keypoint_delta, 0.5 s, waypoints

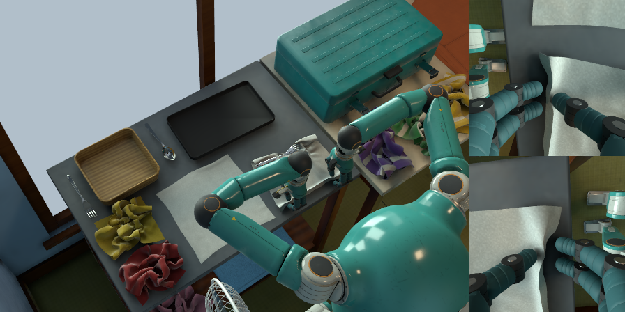R 371 1665 946, -1 100 -1, 52 0 -85, 18, tips 0 -19 145, 12 17 146, -12 16 146. L 219 1663 856, 0 100 1, -52 -1 85, 9, tips 0 14 144, 12 -12 146, -12 -12 146. Base. Camera 2466, 2 85 52, 100 -2 0

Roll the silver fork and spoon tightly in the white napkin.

R502501498485500523513500476t500487501i500514500m500514500 L501501498489500518511500482t500510501i500489500m500488500 B500500500
